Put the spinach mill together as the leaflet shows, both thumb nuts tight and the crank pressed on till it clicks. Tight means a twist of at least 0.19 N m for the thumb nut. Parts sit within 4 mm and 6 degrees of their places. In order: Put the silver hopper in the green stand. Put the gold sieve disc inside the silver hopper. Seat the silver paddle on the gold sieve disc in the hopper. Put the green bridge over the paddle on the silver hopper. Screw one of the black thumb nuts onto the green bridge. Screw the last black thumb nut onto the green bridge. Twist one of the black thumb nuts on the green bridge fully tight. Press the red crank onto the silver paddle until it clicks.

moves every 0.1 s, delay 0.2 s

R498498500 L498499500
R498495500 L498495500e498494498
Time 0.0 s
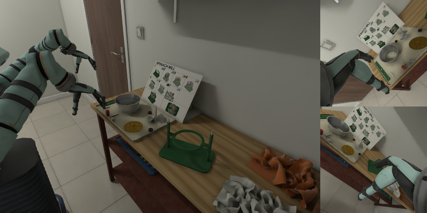C529 R436581393500600500582500557080t513490603i518589604m503589605e401573316 L399580496500600500418500443081t513510603i518411604m503410605e322563522

R497488499500500499500e502493501 L497487499500500499500e493482495
R496479498e502486500 L495478498e489472493
R495473498501500499500e505483503 L495472498501500499500e490467491
R496471499e507482505 L497470499e492467489
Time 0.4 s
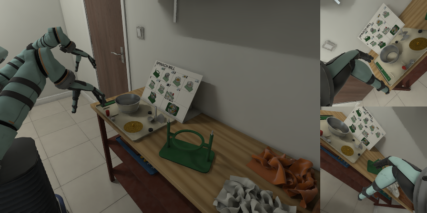C529 R436577392500600501582500557080t513490603i518589604m503589605e401571316 L399576496500600500418500443081t513510603i518411604m503410605e320559521

R499474500e505481505 L499475501e494472491
R500480501e503481503 L500481502e496478494
R500481502e501480501 L500482502e497479494
R500480502e500478501 L499480501e497477494
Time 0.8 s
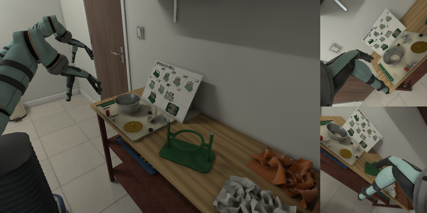C529 R435565392501600502582499557080t513490603i518589604m503589605e402563317 L398564495501600501418501443081t513510603i518411604m503410605e316544516

R499479501499500500500e500478502 L499479500499500500500e497477493
R499482500e500479502 L499482501e498480494
R500489501e498482499 L500491502e499485497
R501496502500500500500e499491499 L501498502500500500500
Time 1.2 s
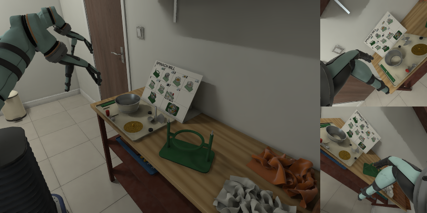C529 R436557392500600501582499557080t513490603i518589604m503589605e401553317 L398555495500600500418500443081t513510603i518411604m503410605e314534513

hold
hold
hold
R497497500500500500500
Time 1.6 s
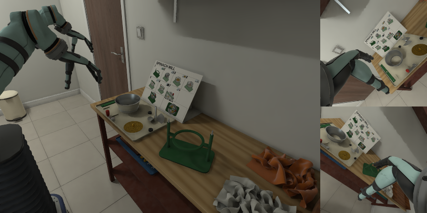C529 R436556392500600500582500557080t513490603i518589604m503589605e401548316 L399555496500600500418500443081t513510603i518411604m503410605e313530513

hold
B502496500
B506491501
B509485502
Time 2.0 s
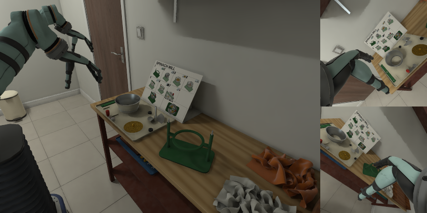C529 R436556393500600500582500557080t513490603i518589604m503589605e401548316 L399555496500600500418500443081t513510603i518411604m503410605e313530513

B513479502
B517473503
L501498497 B520467503
B523462504
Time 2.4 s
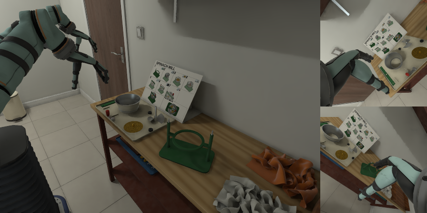C529 R444556390500600500582500558080t513490603i518589604m503589605e408548314 L406555493500600500418500442081t513510603i518411604m503410605e320530510

B526459504
B528455505
B530450505
B533447505
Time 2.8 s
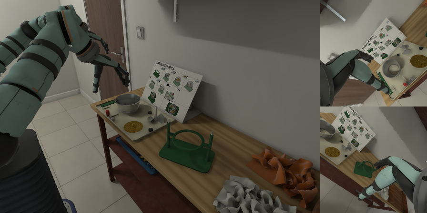C529 R464556384500600500581500559080t513490603i518589604m503589605e427548308 L424555486500600500419500441081t513510603i518411604m503410605e336530503

B535444506
B535442506
B536441506
B537440506
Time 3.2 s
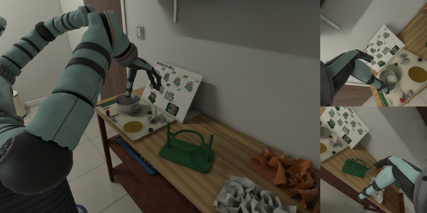C529 R490556376500600500580500560080t513490603i518589604m503589605e454548299 L449555477500600500420500440081t513510603i518411604m503410605e360530492

B537440506
B537441506
B536442506
B535443506
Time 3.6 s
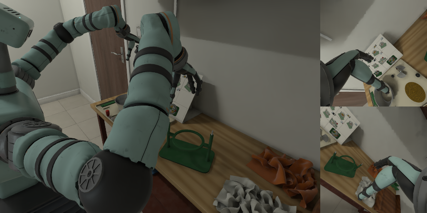C529 R520556367500600500579500562080t513490603i518589604m503589605e484548290 L476555468500600500421500438081t513510603i518411604m503410605e387530481

B534446506
B532449505
B529452505
B527456504
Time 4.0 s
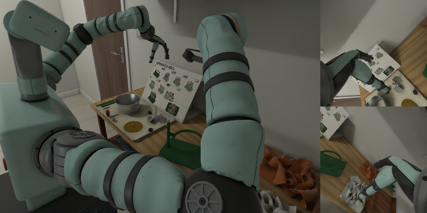C529 R547556359499600500577500563080t513490603i518589604m503589605e514548282 L502555460500600500423500437081t513510603i518411604m503410605e412530472

B524461504
B521466504
B518471503
B515476502
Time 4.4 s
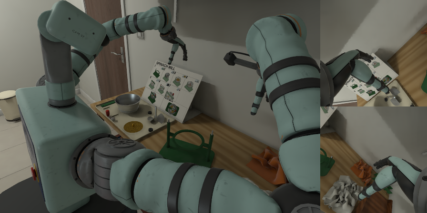C529 R568556354499600500577500564080t513490603i518589604m503589605e537548276 L522555454500600500423500436081t513510603i518411604m503410605e432530464

B511482502
B508488501
B504494501
hold
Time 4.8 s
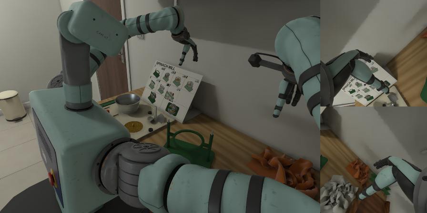C529 R579556351499600500576500565080t513490603i518589604m503589605e550548272 L532555451500600500424500435081t513510603i518411604m503410605e444530460

hold
hold
hold
hold
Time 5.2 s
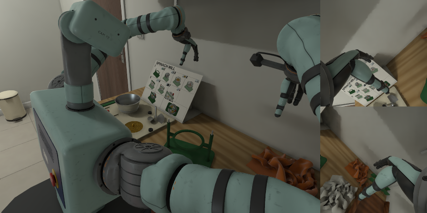C529 R579555352500600500576500565080t513490603i518589604m503589605e552548272 L532554451500600500424500435081t513510603i518411604m503410605e445530460

hold
hold
hold
L490507509498501501500t500497501i500503501m500503500
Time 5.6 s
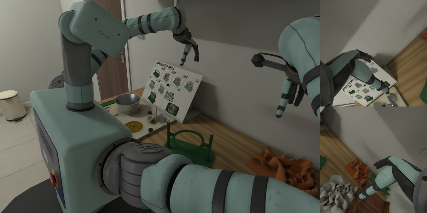C529 R580556351499600500576500565080t513490603i518589604m503589605e551548272 L533555451500600500424500435081t513510603i518411604m503410605e446530459

L482517519497501503500t500492501i500509501m500509500
L476523528496502505500t500488501i500511501m500512500
L473526532495502506500t500488500i500512500m500512500
L472528533495502507500t500489500i500511500m500512500
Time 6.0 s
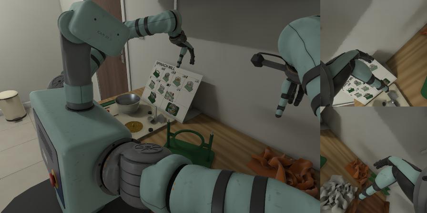C529 R580556351500600500576500565080t513490603i518589604m503589605e551548272 L528560456497600497423496436077t513506605i518417606m503416605e442532463

L472528532495502507500t500489500i500511500m500512500
L472528532495502506500t500487500i500512500m500512500
L471528532495502506500t500496500i500504500m500505500
L471529532495502507500t500494500i500502500
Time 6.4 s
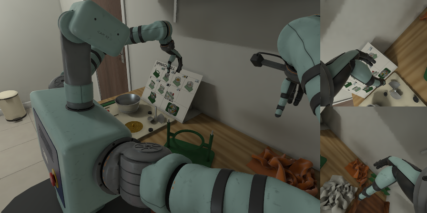C529 R580556352500600500576500565080t513490603i518589604m503589605e551548272 L516573471487599490422483440049t513492605i518431606m503430605e432540470

L472529533495502507500t500500499i500503500m500502500
L473528533495502506500t500497500i500505500m500505500
L472528532496502506500t500496500
L472529532496502507500t500495500m500501500
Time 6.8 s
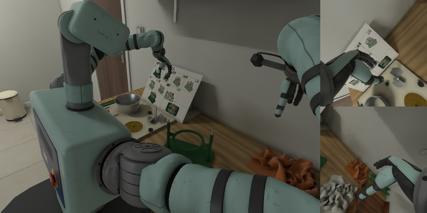C529 R580556352500600500576500565080t513490603i518589604m503589605e551548272 L503587485476596483422471444038t513486604i518436606m504435605e423548474

L472529531496502507500t501488498i500507498m500503499
L472528531496502507500t500499500i500501500m500501500
L473528532496502507500i500499500
L473529532496502507500
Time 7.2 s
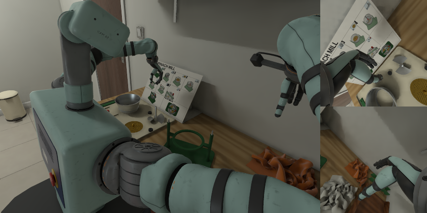C529 R580556352500600500576500565080t513490603i518589604m503589605e551548272 L491600500466591477424459449026t513479604i518442605m504439605e417555476

L473529531496502506500
L472529531497502506500
R499499499 L473529530497502507500
L476527527497502506500
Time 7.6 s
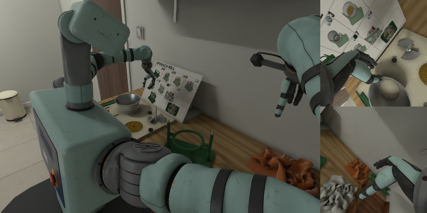C529 R580556352500600500576500565080t513490603i518589604m503589605e551548272 L479613514456585472427448455030t513482604i518439605m504439605e418562477

L479525522498502505500
L484520514499502504500
L490514507
L495507503501500501500
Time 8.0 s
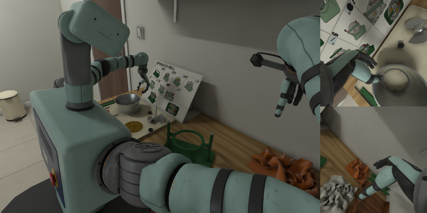C529 R580556352500600500576500565080t513490603i518589604m503589605e551548272 L468626526449580468431440460030t513482604i518439605m504439605e425570477

L497502500
L499500499
L499499499
hold
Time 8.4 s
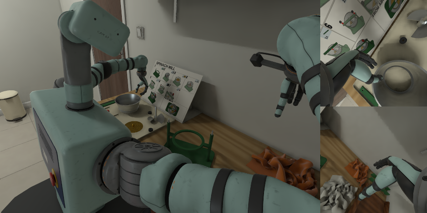C529 R580556352500600500576500565080t513490603i518589604m503589605e551548272 L466629527447579469432439460030t513482604i518439605m504439605e427573477

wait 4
L499497498
L499496497
hold
hold
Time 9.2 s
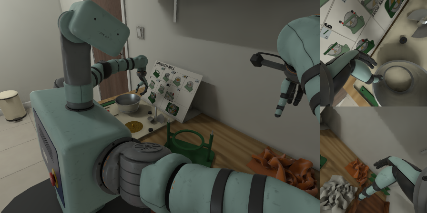C529 R580556352500600500576500565080t513490603i518589604m503589605e551548272 L466629527447579469432439460030t513482604i518439605m504439605e427573477

L498509497500501501500
L498519496
L498519496
L496516497
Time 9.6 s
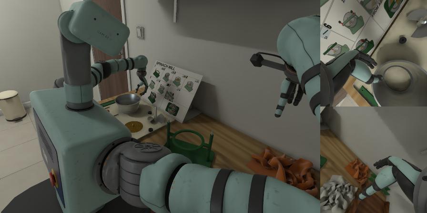C529 R580556352500600500576500565080t513490603i518589604m503589605e551548272 L466631527446579469432438460030t513482604i518439605m504439605e426573477

L495514497
L496511497
L497506497
L498502498
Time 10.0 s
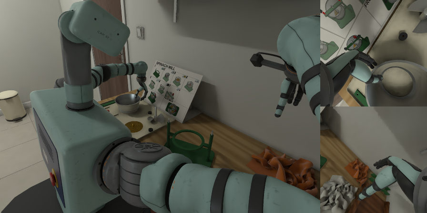C529 R580556352500600500576500565080t513490603i518589604m503589605e551548272 L465639526446578469432438461030t513482604i518439605m504439605e425577477

L499500499
hold
hold
hold
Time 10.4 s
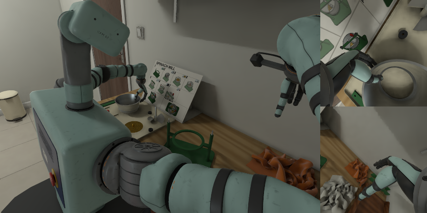C529 R580556352500600500576500565080t513490603i518589604m503589605e551548272 L465641525446579469432438461030t513482604i518439605m504439605e424578477

hold
Lt500495500i500505500m500505500
hold
Li500505500m500505500
Lt500496500i500505500m500505500
Lt500496500i500505500m500505500
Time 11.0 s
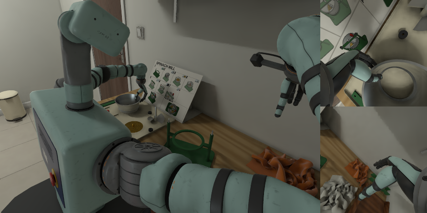C529 R580556352500600500576500565080t513490603i518589604m503589605e551548272 L465641525446579469432438461022t513478604i518443605m504443605e424578477

Li500505500m500505500
Lt500496500i500505500m500505500
Lt500496500i500505500m500505500
Lt500496500i500505500m500505500
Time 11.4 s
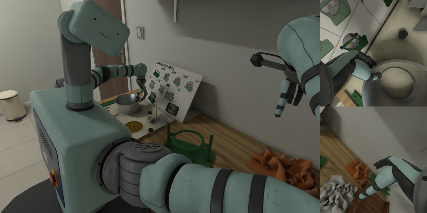C529 R580556352500600500576500565080t513490603i518589604m503589605e551548272 L465641525446579469432438461013t513474604i518449605m504449605e424578477

Lt500496500i500506500m500505500
Lt499495500i500506500m500506500
Lt499495500
Lt500498499i500503499m500501499
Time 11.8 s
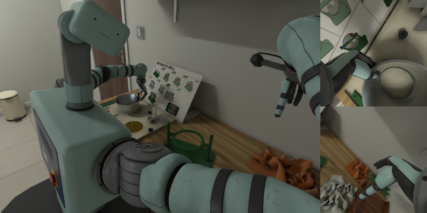C529 R580556352500600500576500565080t513490603i518589604m503589605e551548272 L465641525446579469432438461003t513470605i518454606m504455606e424578477

Lt501493497i499505497m500502498
Lt501490496i499507497
Lt501489496i499505497
Li500504498
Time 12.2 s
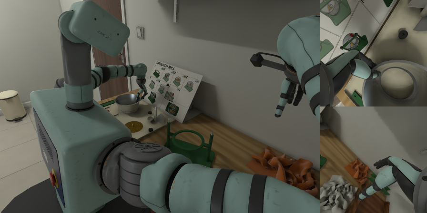C529 R580556352500600500576500565080t513490603i518589604m503589605e551548272 L465641525446579469432438461001t513470604i517457606m503456605e424578477

Lt501490497i500504498
L499494499
L499487499
L499482498
L499482498499500500500
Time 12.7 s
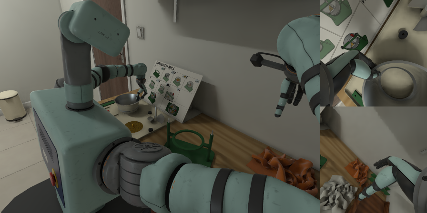C529 R580556352500600500576500565080t513490603i518589604m503589605e551548272 L465640525446579470432438460001t513470604i518457606m503456605e424578477

L500485498
L500490498
hold
hold
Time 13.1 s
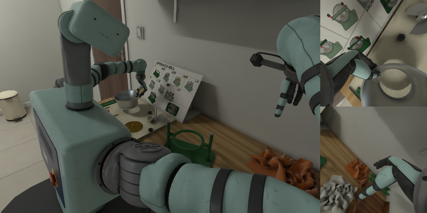C529 R580556352500600500576500565080t513490603i518589604m503589605e551548272 L465634525447579469431439461001t513470604i518457606m503456605e423575477

L499498499
L499498499500500501500
hold
hold
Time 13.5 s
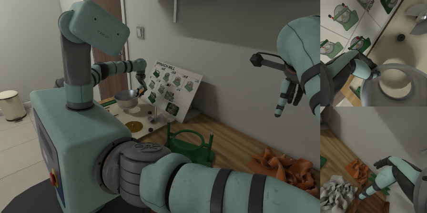C529 R580556352500600500576500565080t513490603i518589604m503589605e551548272 L465634525447579469432438461001t513470604i518457606m503456605e423575477

L509489490e504492500
L520480481e506487500
L528473476500500501500e510485498
L532469472
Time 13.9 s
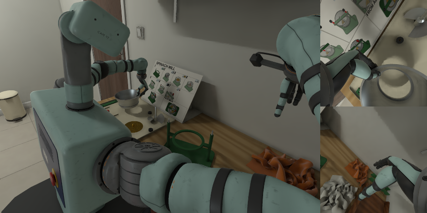C529 R579556352500600500576500565080t513490603i518589604m503589605e551548272 L468631523447579469432438461001t512470604i518457606m503455605e423573477

L534469470499501501500
L534469471
L534469471500500501500
L534469471
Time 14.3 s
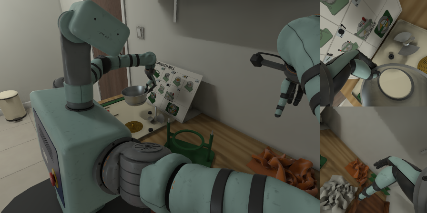C529 R580556352500600500576500565080t513490603i518589604m503589605e551548272 L482619511446578470432438461001t512470604i518457606m503455605e427566477

L534469470499500501500
L533470469
L533473467500500501500
L533475466500501501500
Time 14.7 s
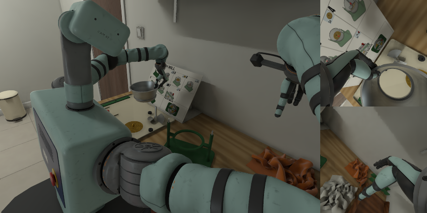C529 R580556352500600500576500565080t513490603i518589604m503589605e551548272 L498606498445578470432437461001t512470604i518457606m503455605e436560474

L532477464500501501500
L531479462500500501500t503490497i500504498
L530482460500500501500
L529485459
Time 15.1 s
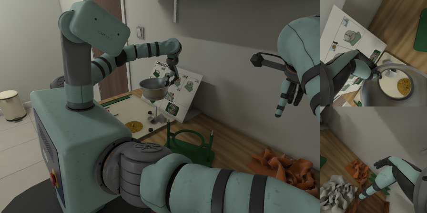C529 R580556352500600500576500565080t513490603i518589604m503589605e551548272 L513596483444578471433437461001t512470604i518457606m503455605e449554468

L528488457500500501500
L526491455
L525495454
L523498454499501501500
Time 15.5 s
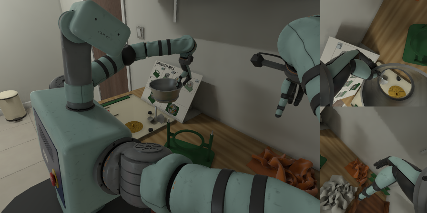C529 R580556352500600500576500565080t513490603i518589604m503589605e551548272 L526591464443577472433436461001t513470604i518457606m503456605e461550460

L522500453
L521502453
L521505454500500501500
L520509455
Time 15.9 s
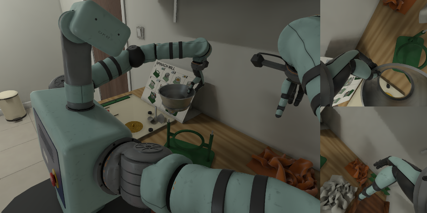C529 R580556352500600500576500565080t513490603i518589604m503589605e551548272 L537591443442576472434436462001t513470604i518457606m503456605e472549449

L517515460
L513520467500500500500
L509525477
L505529485500501500500
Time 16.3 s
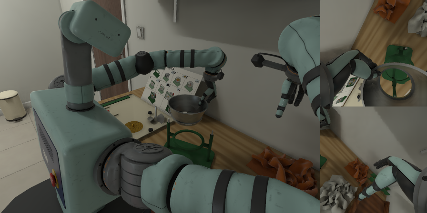C529 R580556351500600500576500565080t513490603i518589604m503589605e551548272 L547597424441576472434435462001t514470604i518457606m503456605e482552435

L501526492
L499518497
L498510500
L497503500
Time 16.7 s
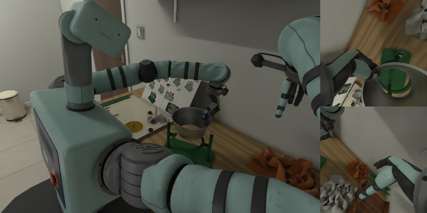C529 R580556352500600500576500565080t513490603i518589604m503589605e551548272 L550609418441576473434435462001t514470604i518457606m503456605e485559430

hold
L497498500
hold
hold
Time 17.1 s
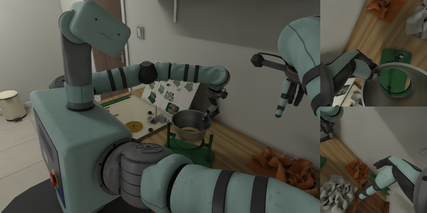C529 R580556351500600500576500565080t513490603i518589604m503589605e551548272 L550611418441576473434435462001t514470604i518457606m503456605e486560430

hold
hold
hold
L495498501
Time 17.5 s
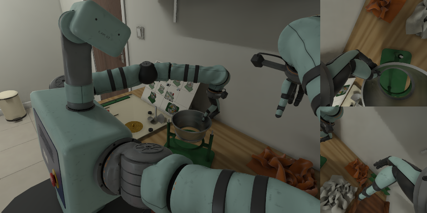C529 R580556352500600500576500565080t513490603i518589604m503589605e551548272 L550611418441576473434435462001t514470604i518457606m503456605e486560430

hold
hold
hold
hold
